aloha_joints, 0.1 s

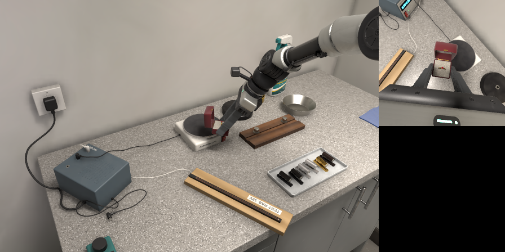R joints 22 42 14 88 26 39 -78, 657 -21 101, 34 37 -87, 73 -68 -1, 55. Torso joints 257. Camera -14 499 713, 70 -41 -59, -50 -87 1
[0.391, 0.725, 0.251, 1.533, 0.460, 0.680, -1.369, 0.43, 0.257]

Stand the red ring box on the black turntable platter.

[0.297, 0.720, 0.178, 1.536, 0.485, 0.567, -1.171, 0.35, 0.257]
